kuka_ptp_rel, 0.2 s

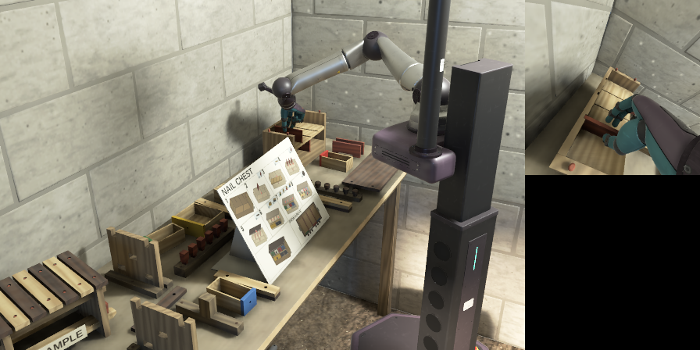R joints 14 77 64 80 71 -86 -41, 657 113 166, 20 5 -98, 40 -92 3, 19, tips 15 29 125, 24 64 126, 6 64 126, -10 40 66, -21 39 60. Torso joints 823. Base. Camera -1007 1295 930, 76 -49 -43, -55 -83 -3

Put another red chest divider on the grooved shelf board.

PTP_REL {A1 4.46, A2 -3.03, A3 1.22, A4 8.79, A5 0.47, A6 -1.27, A7 3.23}
